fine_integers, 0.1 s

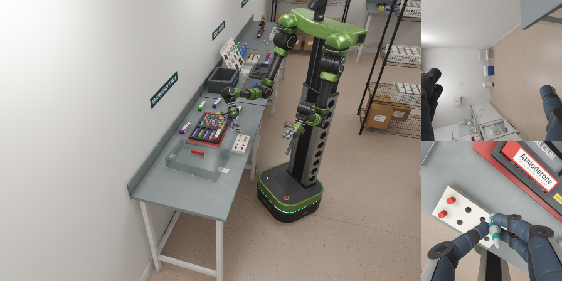R 572 -79 145, 0 1 -100, -5 -100 -1, 4, tips 0 -10 145, 12 10 146, -12 11 147. L 529 431 317, 86 40 -33, -31 -11 -94, 126, tips 0 75 145, 12 -74 147, -12 -74 147. Base. Camera 1481 1421 1364, -35 -71 -61, -89 45 -2
57250,-7927,14488,-31339,772,33,362,0,-1010,14511,1151,985,14620,-1152,1139,14676,52865,43078,31718,-16490,10881,-7413,12610,0,7517,14544,1152,-7408,14653,-1152,-7408,14653,0,0,0

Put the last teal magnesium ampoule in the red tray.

59830,-14617,15053,-31316,2702,-30,0,0,-202,14137,1151,386,14377,-1151,333,14385,52853,43085,31729,-16492,10874,-7410,12610,0,7519,14542,1151,-7410,14652,-1152,-7410,14652,-10,15,-1
